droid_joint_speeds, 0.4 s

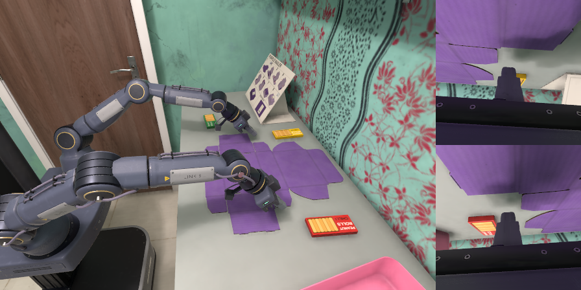R joints -2 60 5 41 -35 42 16, 804 -207 842, 64 -2 -77, 3 100 0, 0. L joints -3 61 1 41 -27 37 10, 816 201 842, 68 -2 -73, 2 100 0, 0. Torso joints 353. Base. Camera 588 -649 1402, 6 81 -58, 99 -11 -4

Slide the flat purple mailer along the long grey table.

[0.02, 0.02, -0.05, 0.14, -0.03, -0.16, 0.08, 1.00, 0.03, 0.03, -0.03, 0.10, -0.01, -0.10, 0.03, 1.00, 0.000, 0.000, 0.000, 0.000]
